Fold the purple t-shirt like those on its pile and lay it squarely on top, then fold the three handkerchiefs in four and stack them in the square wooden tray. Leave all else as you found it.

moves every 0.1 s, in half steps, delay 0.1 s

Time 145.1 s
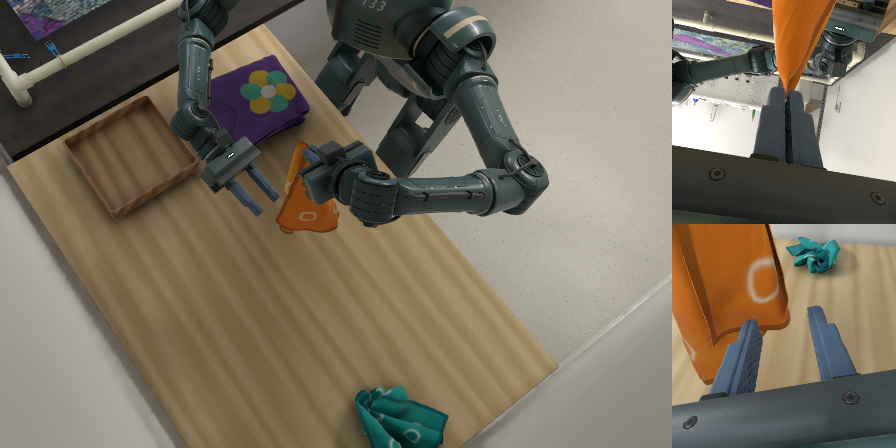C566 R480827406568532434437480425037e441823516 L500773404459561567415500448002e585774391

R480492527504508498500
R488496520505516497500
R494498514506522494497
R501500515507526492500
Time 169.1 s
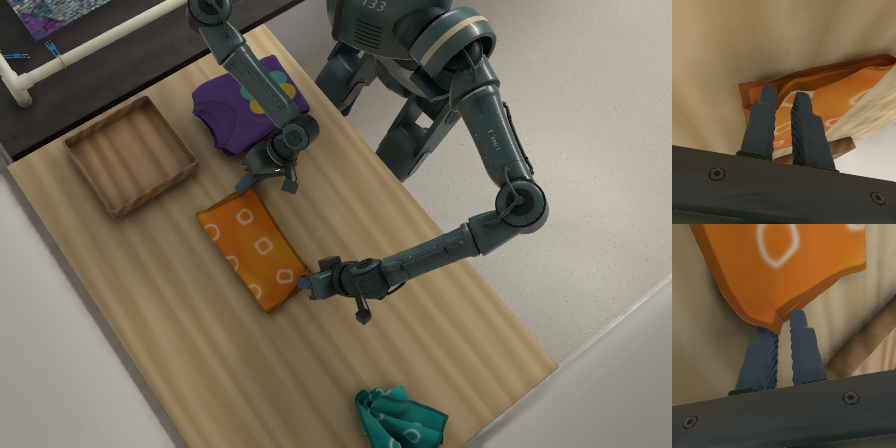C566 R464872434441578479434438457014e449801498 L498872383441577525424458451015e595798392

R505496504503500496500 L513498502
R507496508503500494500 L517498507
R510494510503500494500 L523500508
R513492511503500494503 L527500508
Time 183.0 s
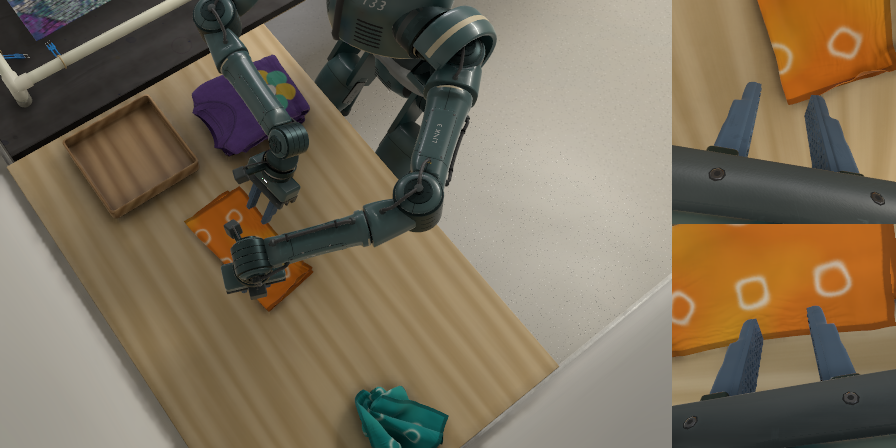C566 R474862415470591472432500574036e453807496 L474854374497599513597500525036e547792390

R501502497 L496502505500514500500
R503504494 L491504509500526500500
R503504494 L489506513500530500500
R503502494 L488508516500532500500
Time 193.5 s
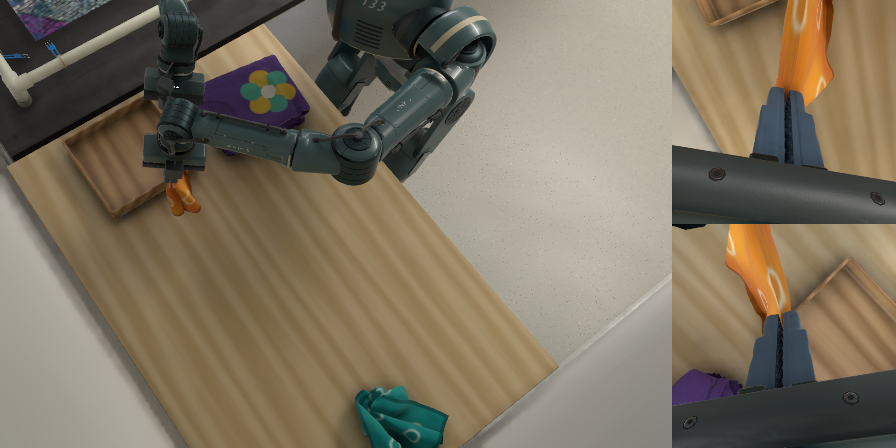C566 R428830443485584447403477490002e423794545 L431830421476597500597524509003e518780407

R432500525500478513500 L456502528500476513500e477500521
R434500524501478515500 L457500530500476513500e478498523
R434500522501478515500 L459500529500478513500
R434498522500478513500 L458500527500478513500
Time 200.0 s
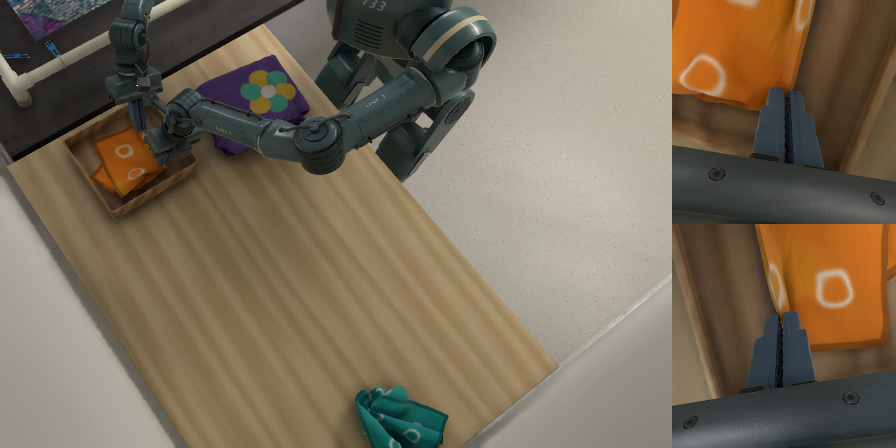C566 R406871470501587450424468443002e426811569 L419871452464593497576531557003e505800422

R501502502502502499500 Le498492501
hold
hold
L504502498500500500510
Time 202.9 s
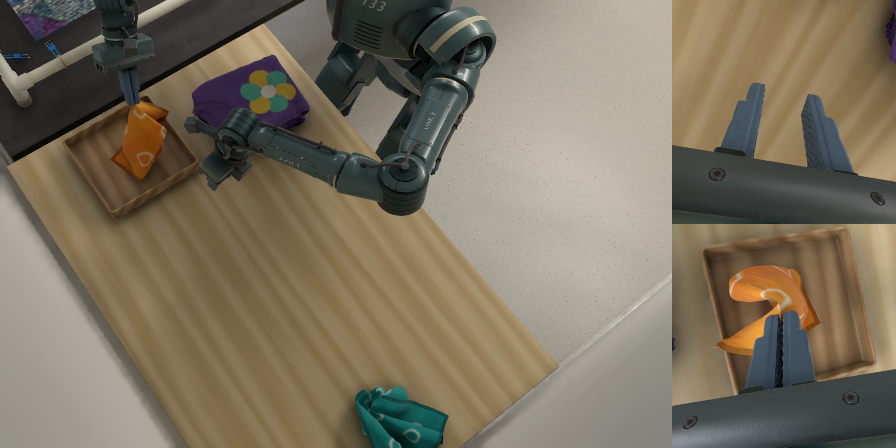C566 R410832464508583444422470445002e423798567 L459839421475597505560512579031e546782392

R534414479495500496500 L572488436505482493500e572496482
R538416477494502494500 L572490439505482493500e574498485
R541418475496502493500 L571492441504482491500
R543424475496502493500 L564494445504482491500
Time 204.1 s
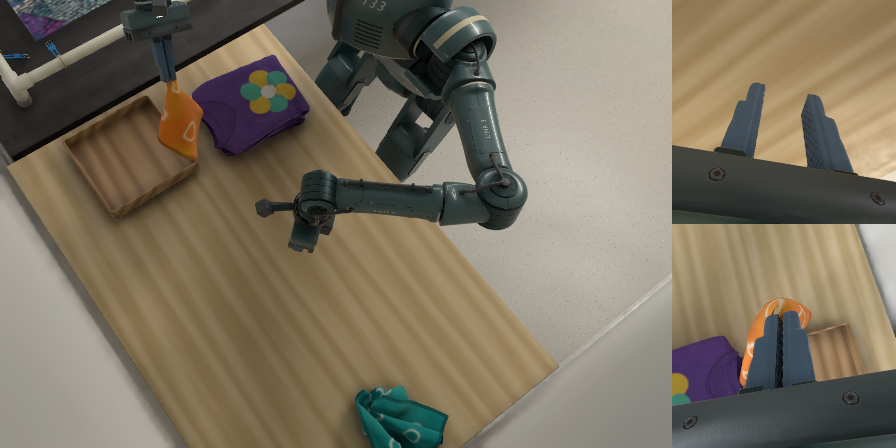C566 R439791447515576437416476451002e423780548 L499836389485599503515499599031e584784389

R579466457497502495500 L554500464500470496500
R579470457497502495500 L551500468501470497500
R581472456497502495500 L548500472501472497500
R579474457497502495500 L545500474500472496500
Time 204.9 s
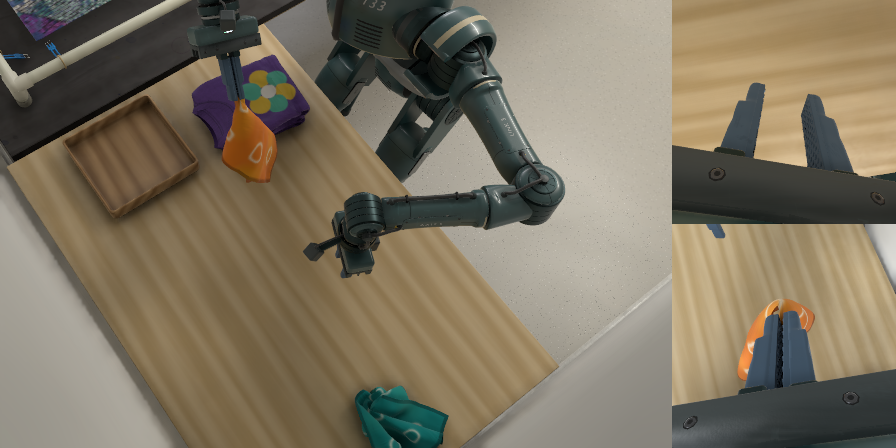C566 R472779430518573434413481455002e431769527 L518836377489599498472499596031e599788393

R528494485497502495500 L514500492500470496500
R514496492 L507500496501478497500
R505498497499500498500
hold
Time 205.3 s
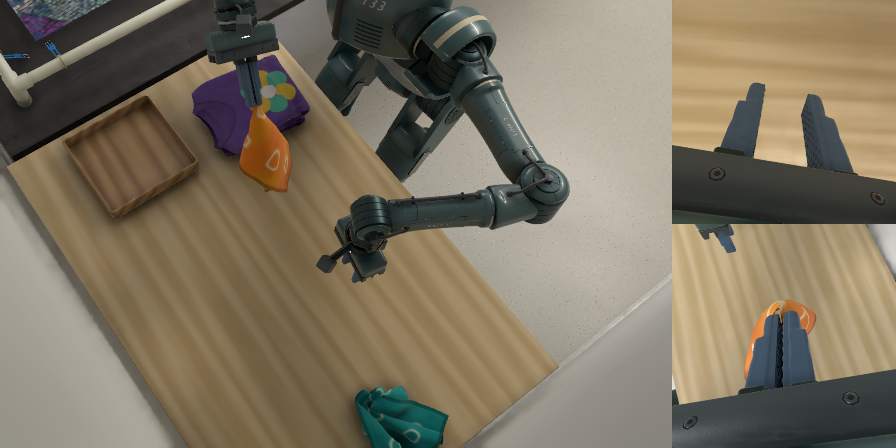C566 R477777427519571432412482456002e433768525 L521836376492600496455500589031e599788393

hold
hold
hold
hold
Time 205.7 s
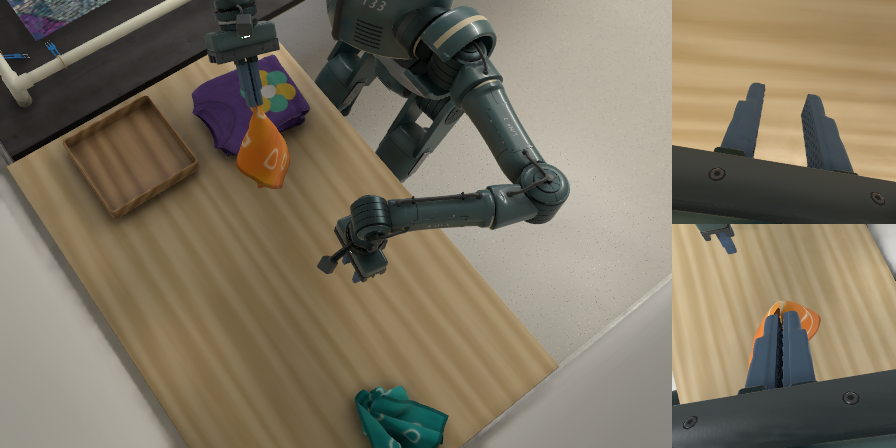C566 R477777427520571432412483456002e433768525 L521836376492600496455500589031e599788393

hold
hold
hold
hold
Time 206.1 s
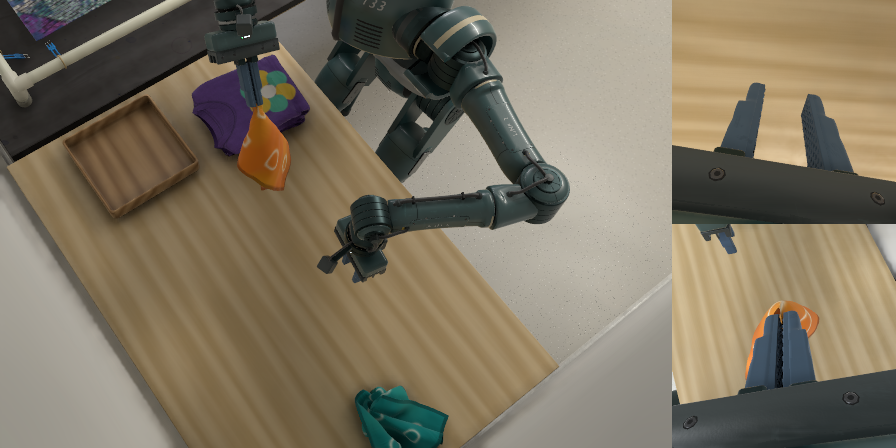C566 R477777427520571432412483456002e433768525 L521836376492600496455500590031e599788393

hold
hold
hold
hold
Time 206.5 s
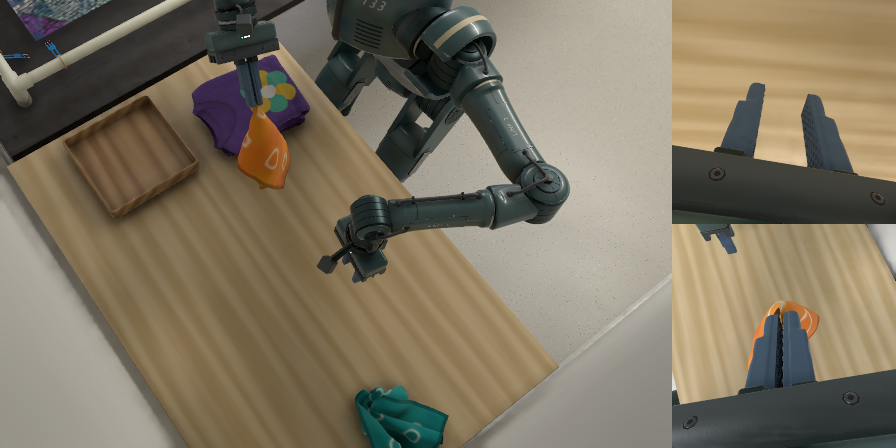C566 R477777427520571432412483456002e433768525 L521836376492600496455500590031e599788393

hold
hold
hold
hold
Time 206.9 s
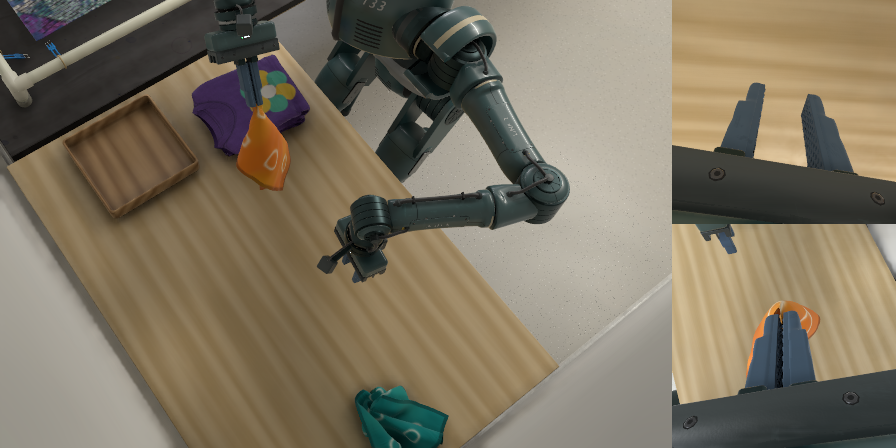C566 R477777427520571432412483456002e433768525 L521836376492600496455500590031e599788393

hold
hold
hold
hold
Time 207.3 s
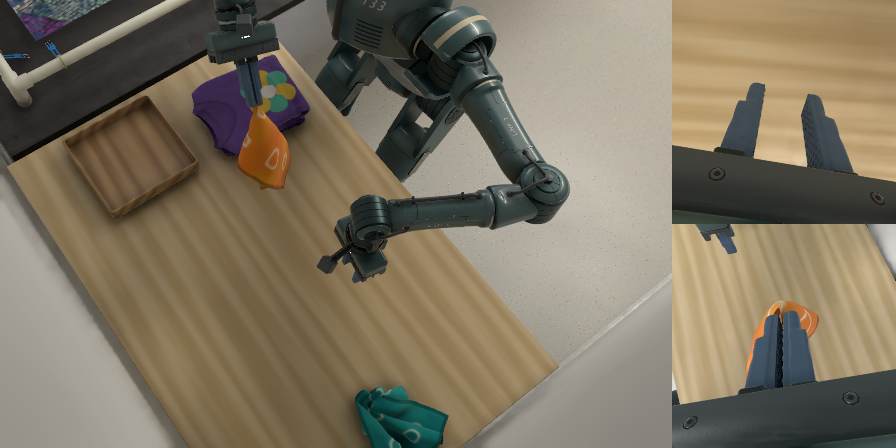C566 R477777427520571432412483456002e433768525 L521836376492600496455500590031e599788393

hold
hold
hold
hold
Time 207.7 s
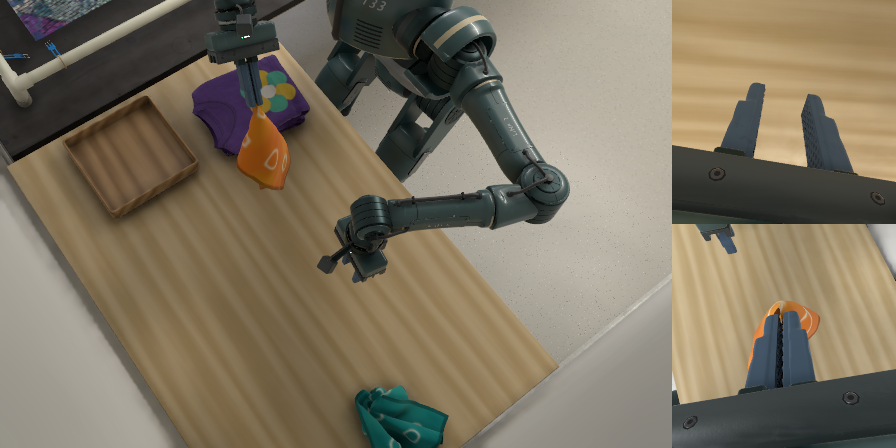C566 R477777427520571432412483456002e433768525 L521836376492600496455500590031e599788393

hold
hold
hold
R502484499 L496500505512492498500
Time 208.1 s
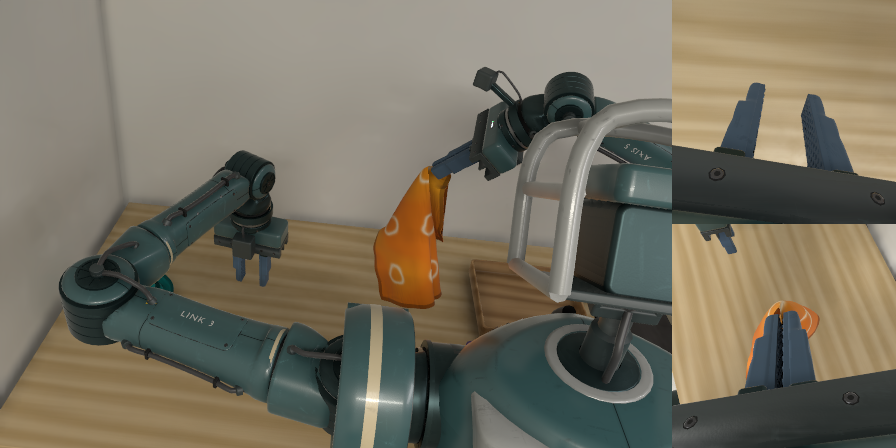C534 R547619462436571530525483595002e649609431 L479677463502600509597500474031e441629393

R496470500 L513498499480484484500e509486521
R494466500 L518496498476482478500e510490525
R494468500 L518494498476482478500e511492523
R494466500e488476493 L518498496474482478500
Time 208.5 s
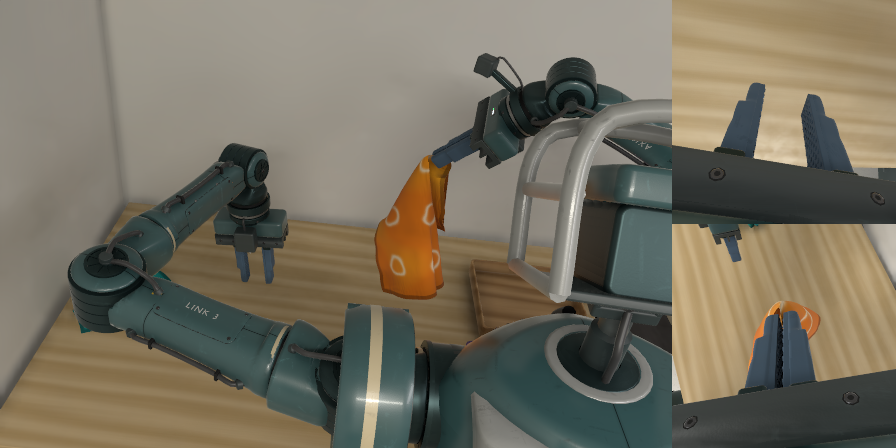C534 R546612462436571530525483595002e647606430 L482677463516599494598483487031e443627398

R496468500 L518496498476480478497
R496470500 L516498497475480480500
R494472500 L516498497475482480500
R493470502 L518498498476482478500
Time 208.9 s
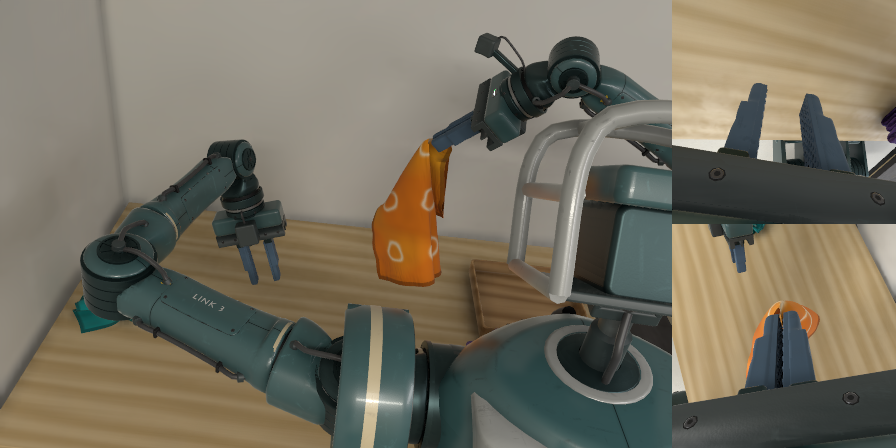C534 R545606462436571530525483595002e645602429 L485676462531593481595470504028e444627401

R496472500 L516498497476482478500
R496476500 L516496497476482478500
R496476500 L518496498476482478500
R496476500 L518498498477480481500
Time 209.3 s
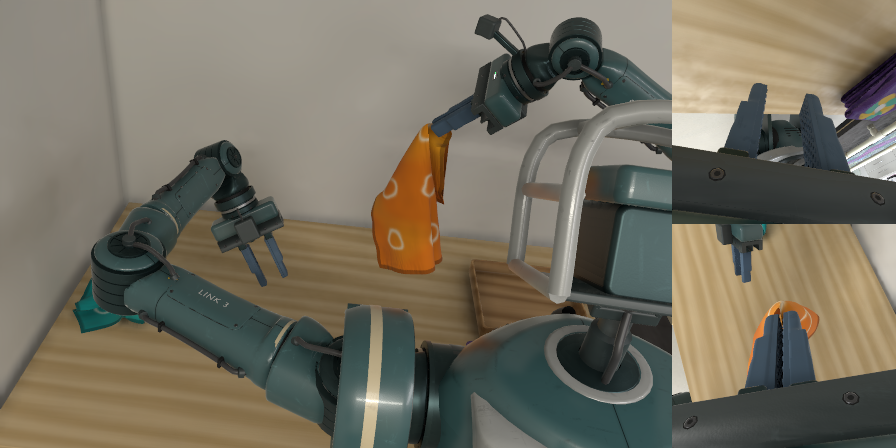C534 R543600463436571530525483595002e641599428 L490675462551581469586456525028e446628405

R496478499 L516498497477480481500
R498478499 L516496497476482478500
R497480501 L518496498476482478500
R497482501 L518496498476482478500
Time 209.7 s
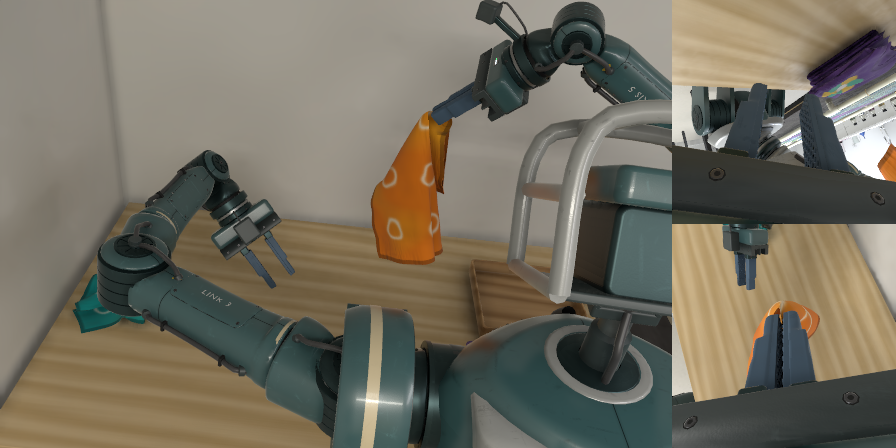C534 R543595463436571530525483595002e639596427 L493674461567566465574450545028e447631407

R496484500 L516498497475482480500
R496484500 L516498497475482480500
R498486499 L518496498476480478500
R500490500 L518496498478480479500
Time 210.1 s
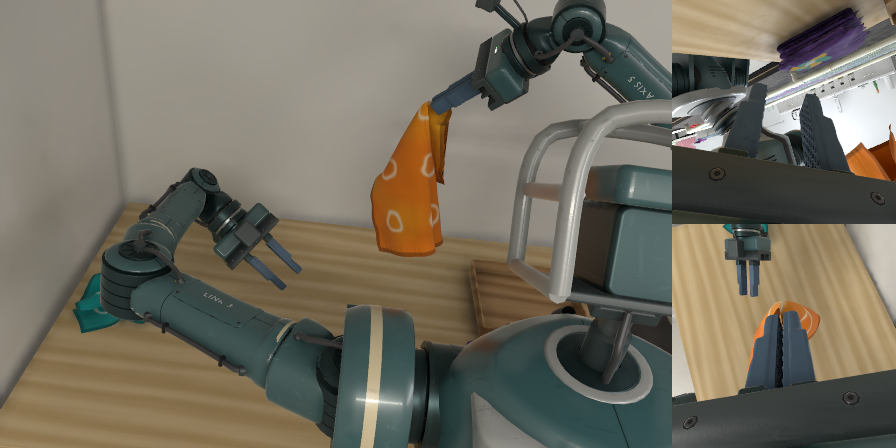C534 R542592463436571530525483595002e637595427 L496674461579550464561449561028e447633407

R498490499 L516496497476482478500
R497492501 L518496498476482478500
R497494501 L518498498476482478500e495530485
R500496500 L518498496475482480500e492550476
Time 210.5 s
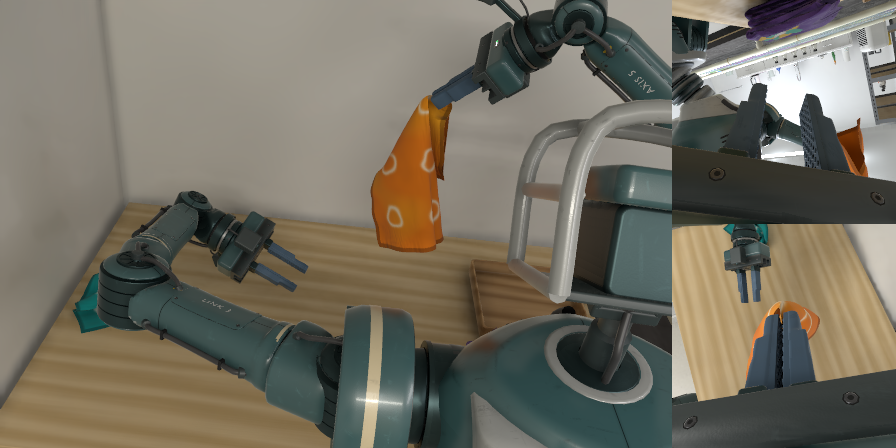C534 R542590463436571530525483595002e636594426 L500673461590530469543453577028e446636406

L517498495475482480497e492562469
L516496497477480481500e493562466
L518496498476480478500e498564465
L518496498476480478500e500564464
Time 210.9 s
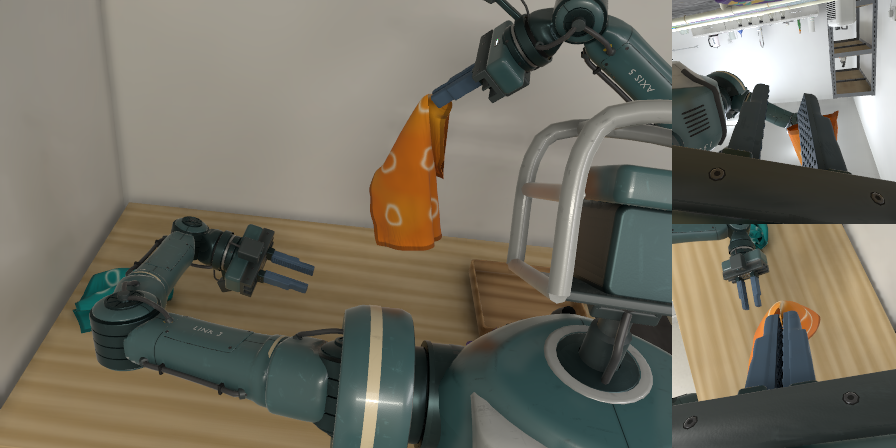C534 R542590463436571530525483595002e636593426 L504672460597512478525463590025e445648400

L518498498476482478500e504562461
L516498497476482478500e506560460
L516496497476480478500e509558459
L518496498476480478500e512556455
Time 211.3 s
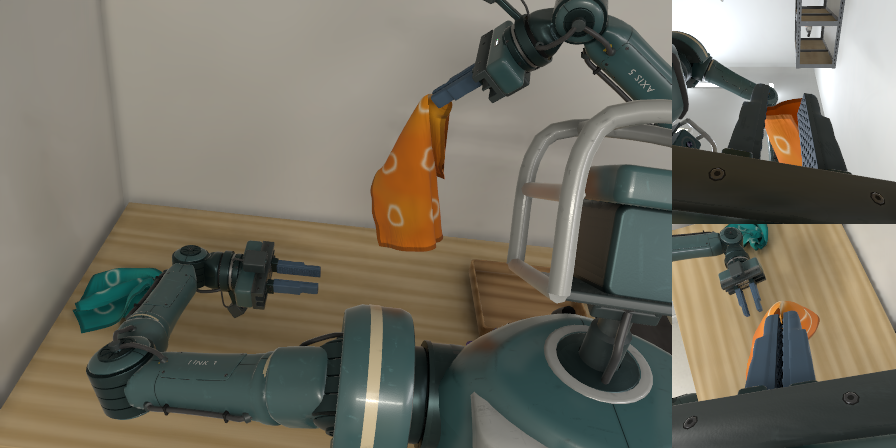C534 R542590463436571530525483595002e636593426 L508672459599491493505480598025e446664389

L518496498476482478500e514554456
L518496498476482478500e517552455
L515496499477482481500e517546455
L509498499487488489500e511526470
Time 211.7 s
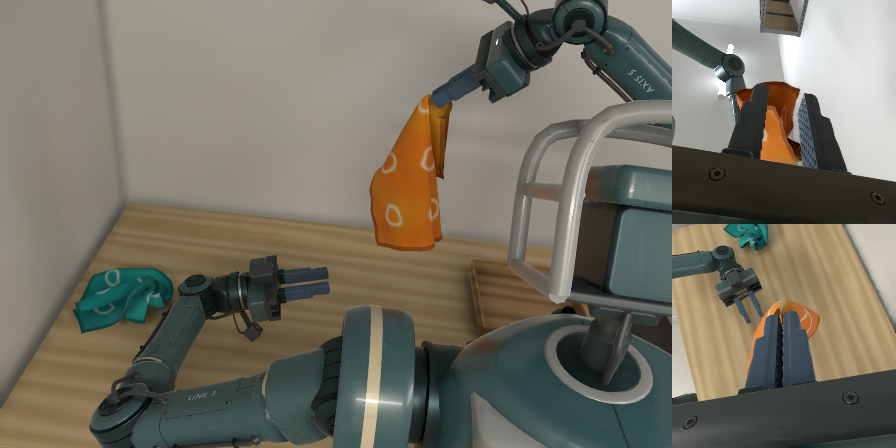C534 R542590463436571530525483595002e636593426 L511671459597476509490498599025e449674380

hold
hold
hold
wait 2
L511492506501502496500e514518507
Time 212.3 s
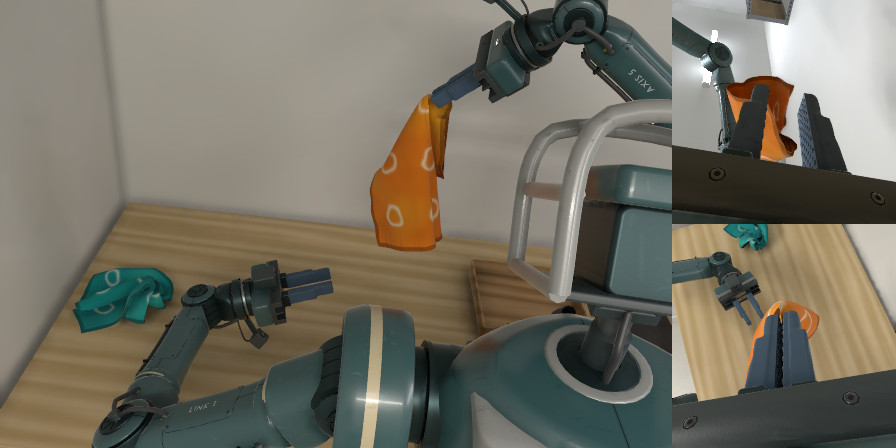C534 R542590463436571530525483595002e636593426 L512671459596474512488500599025e450675378

L520482509505504493500e527536514
L526478512507504492500e534540519
L526480512507502492500e535538519
L526478512507502492500e539538521
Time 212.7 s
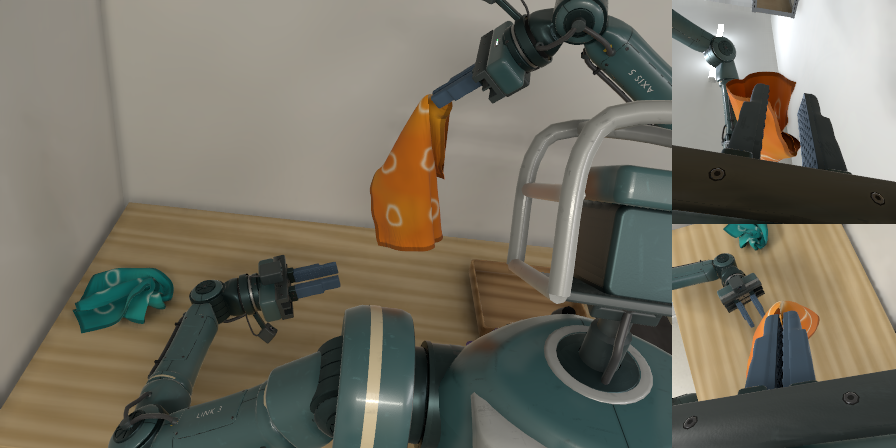C534 R542590463436571530525483595002e636593426 L516667461595470508490497599025e456683382

R500500500 L526480512507504492500e540536523
L523480513507504492500e540532525
L523480513507504494500e542530526
L526478512507504494500e544528525
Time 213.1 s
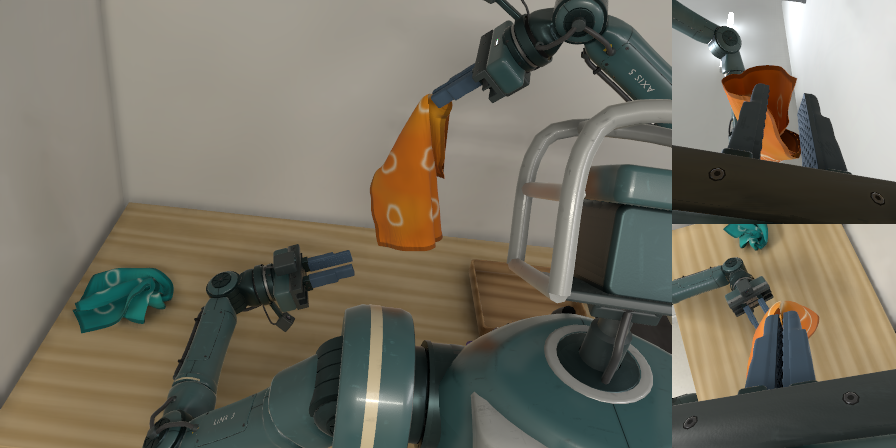C534 R542590463436571530526483595002e636593426 L521663464593464504493492599025e465690387

L526478512507504492500e546526525
L526478512507502492500e548524526
L524480511507502492500e544522525
L515488506e528512517
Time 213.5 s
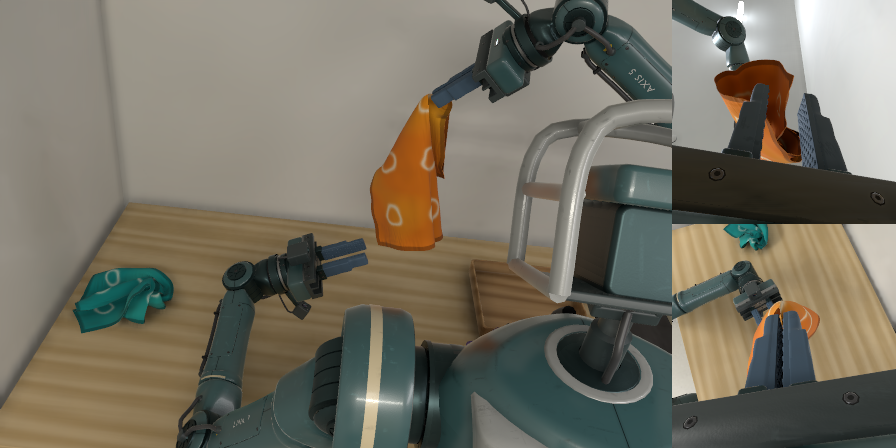C534 R542590463436571530525483595002e636593426 L527658466591459500494487599025e475696393

hold
hold
hold
hold
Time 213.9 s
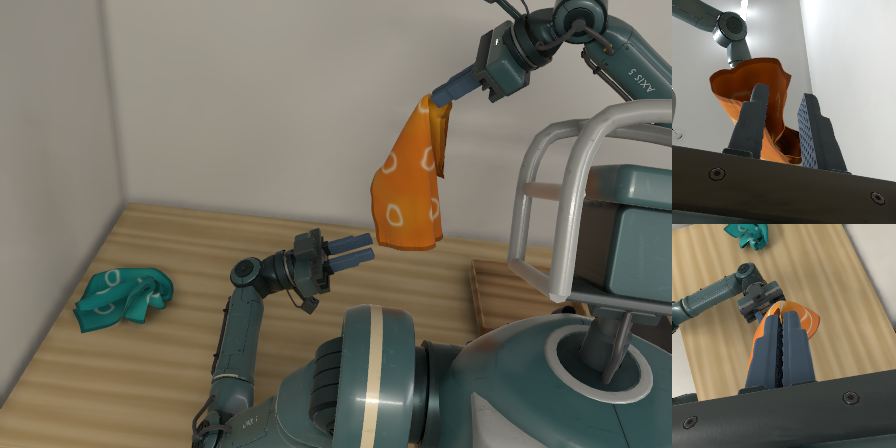C534 R542590463436571530525483595002e636593426 L528657466591458499495486599025e476696394

L508494501
L516490504500500500497
L522486504
L523486502
L521486501
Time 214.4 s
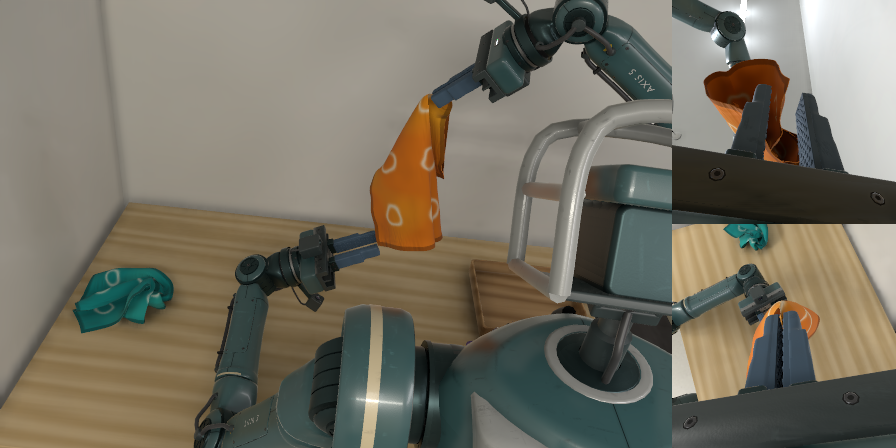C534 R542590463436571530525483595002e636593426 L531655467591458498495486599022e477696395

L521486501
L523484500
L526482499
L524484498
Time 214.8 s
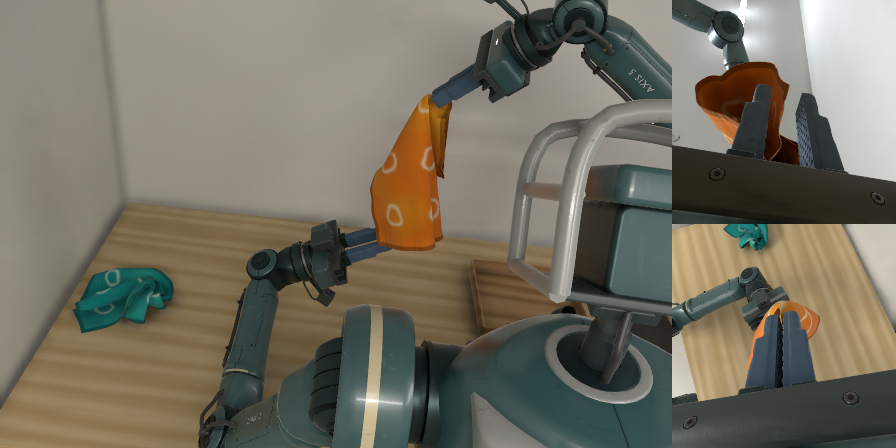C534 R542590463436571530525483595002e636593426 L536651467591458498495486599022e479696397

L518486498
L509492499
hold
hold
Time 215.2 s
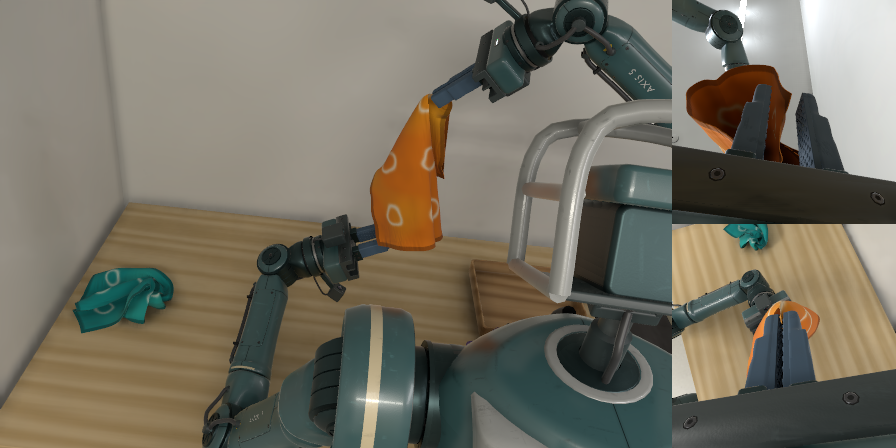C534 R542590463436571530525483595002e636593426 L539649467591458499495486599022e479696397

L500500500500500500495
hold
hold
hold
L500500500500500500494
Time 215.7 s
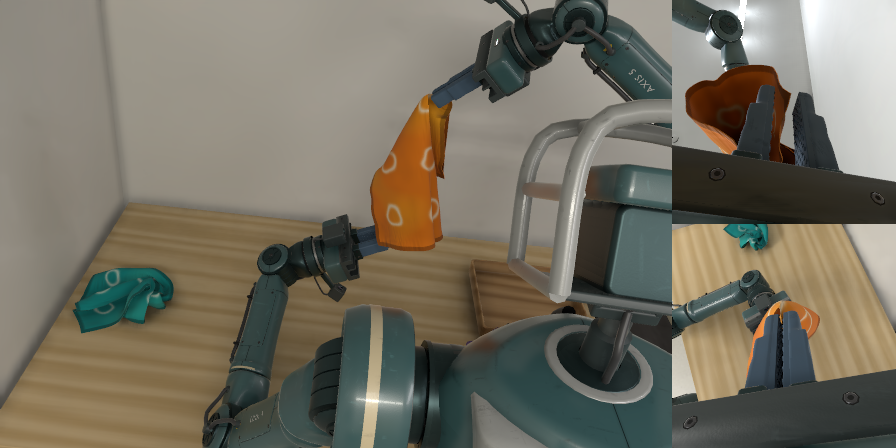C534 R542590463436571530525483595002e636593426 L539649467591458499495486599017e479696397

hold
L500500500500500500497
hold
hold
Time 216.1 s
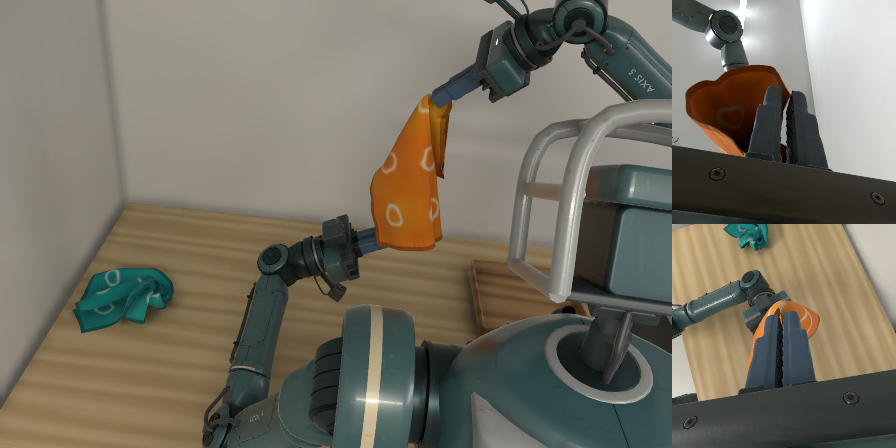C534 R542590463436571530525483595002e636593426 L539649467591458499495486599005e479696397

hold
L500500500500500500495
hold
hold
hold
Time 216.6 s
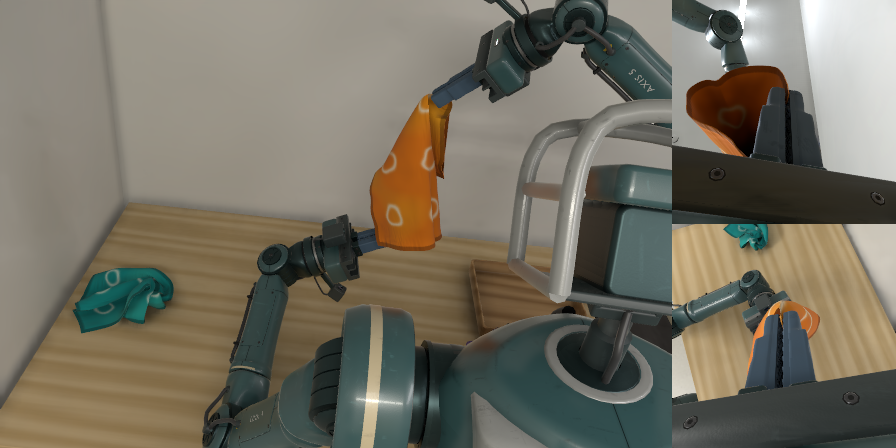C534 R542590463436571530525483595002e636593426 L539649467591458499495486599002e479696397

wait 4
R513502500 L475496499500500513500
R525506501 L449490500498502523500
R530508500 L438486501498502529500
R530512500 L441488499498502529500
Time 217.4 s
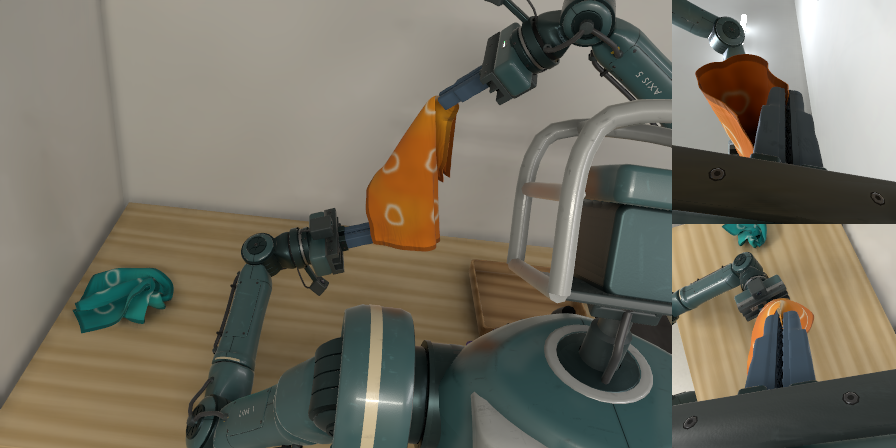C534 R546591463436571530526482595002e640595426 L531647467596471498498486599002e470690398

R528514500 L442488500499502527500
R526514499 L446486501499502527500
R526516499498500499500 L451486499496502528500
R526518499 L458486499496500528500
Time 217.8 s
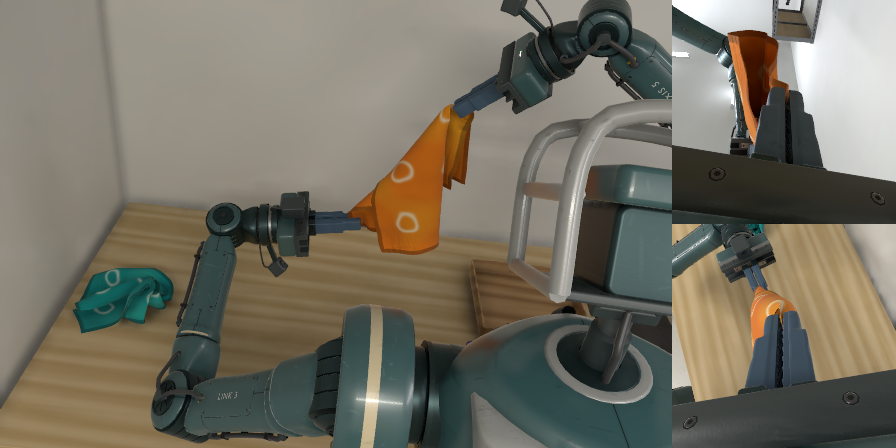C534 R552594463436571530526483595002e646597426 L519645467600491497502488599002e460679399

R525518501 L468486499499500527500
R522518499 L477486498499502527500
R520520499 L486486497498502529500
R520522499 L491484497499500527500
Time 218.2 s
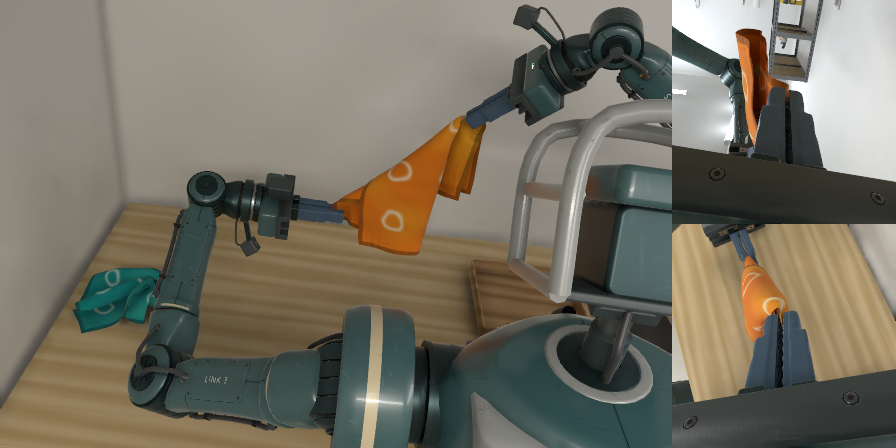C534 R556598463436571530525483595002e650600426 L514642466600509497504490599002e455672401

R520524499 L493480495500500528500
R517528500 L493480495500500528500
R515530499 L492478497500498528500
R517534500 L493476495500498528500
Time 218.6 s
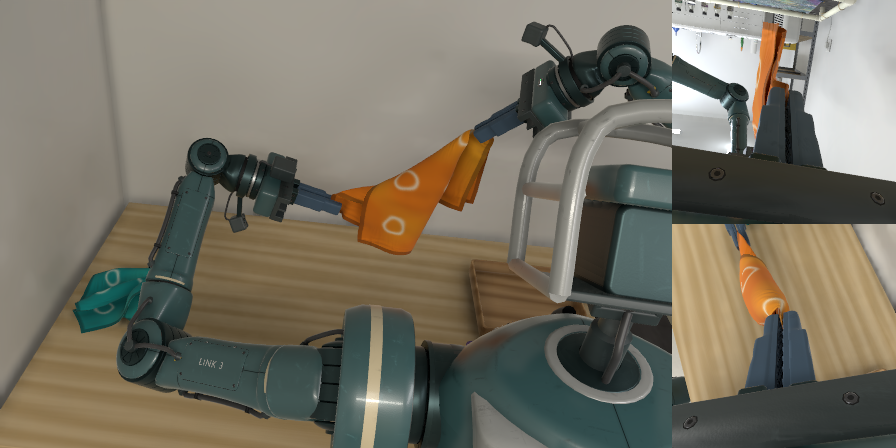C534 R560604463436571530525483595002e656605426 L513637465595532497506492599002e451661405

R516538497 L493476495500500528500
R516540497 L493474495500500528500
R515544499 L495474496501500526500
R513546499 L495474496501500526500
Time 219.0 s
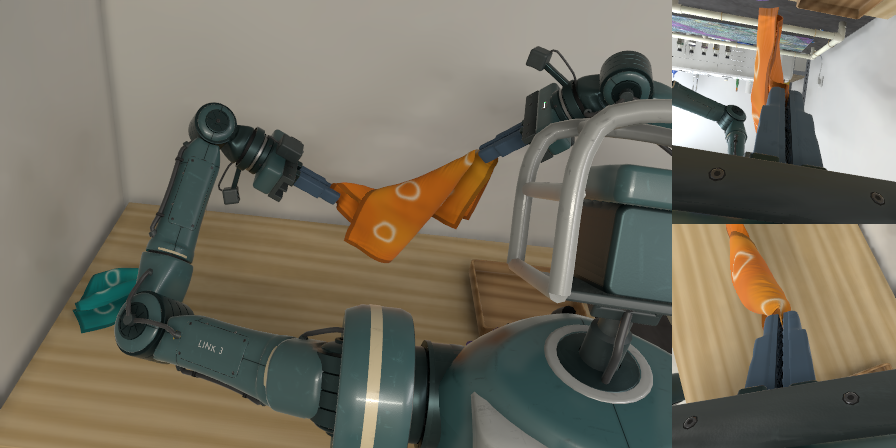C534 R564612462436571530526483595002e661610426 L511632464586551498507492599002e451652409

R513546500 L495474496499500527500
R513546500 L495472496499498527500e506454524
R511544500 L497472497500498528500e504448518
R510544497 L495474496500500528500e505446517
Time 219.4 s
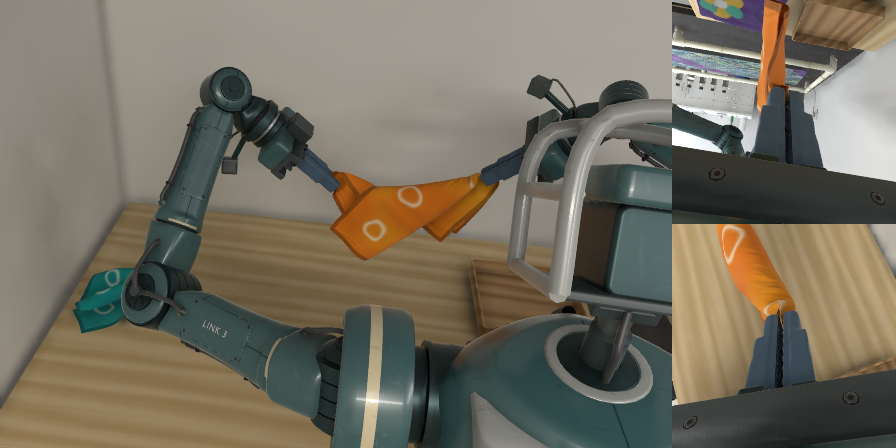C534 R566622462436571530525483595002e666616426 L510626464574568498508494600002e453643415

R511542500 L496476494500500528500e508448518
R511540500500500500509 L497476497501500526500e509452516
R509538499e508512496 L499476497501500526500e510450512
R507536498500500500516 L499478497499500527500e507442505
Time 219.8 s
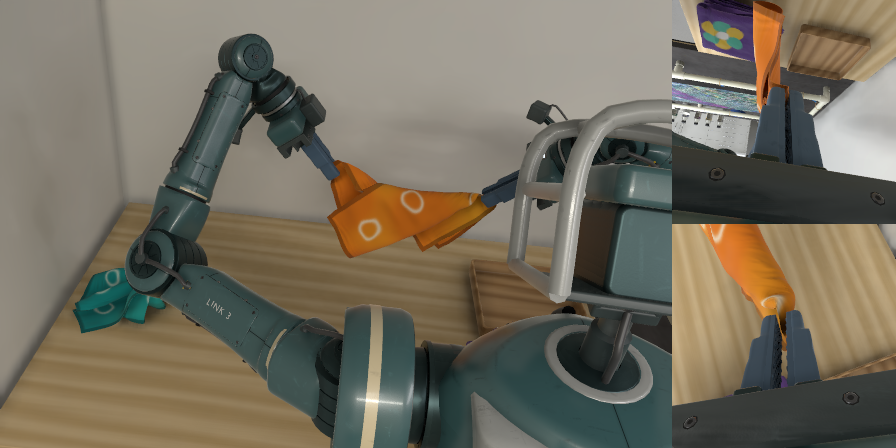C534 R568631462436571530525483595011e670620424 L510621463559581498509496599002e455632418

R505534498 L499480497500500528500e506436500
R504534495 L497480497500500528500e503432491
R501532496499500508500 L497482497501498526500e503430486
R501532496500500517500 L499486497501498526500e507430486
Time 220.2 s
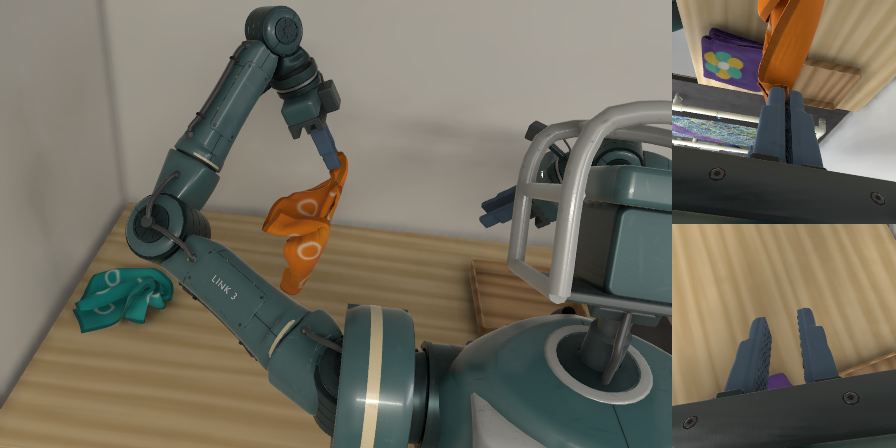C534 R569638461435570529526484595022e673625423 L509617462541591499509498600002e456617417

R501532496499500519500 L501490498500500528500e513432488
R500532496499500519500 L501490498500500528500e517438489
R497532497499500519500 L498492499500500528500e519442490
R500532496499500519500 L498496499499500525500e519450490
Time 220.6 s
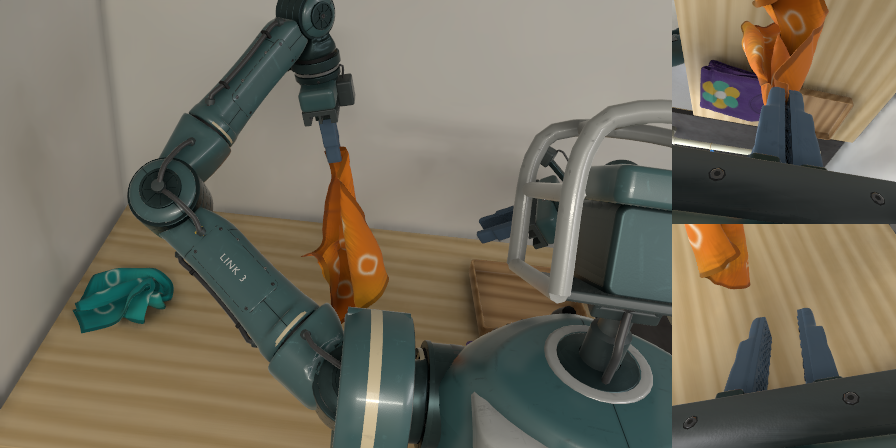C534 R569645460425560529528488595022e678634420 L509615462521598499509499600002e459604414

R500530496499500521500 L500498500498500516500
R498530495499498521500 L500500500500500506500
R495530496499500519500
R494530493499500519500 L500500500
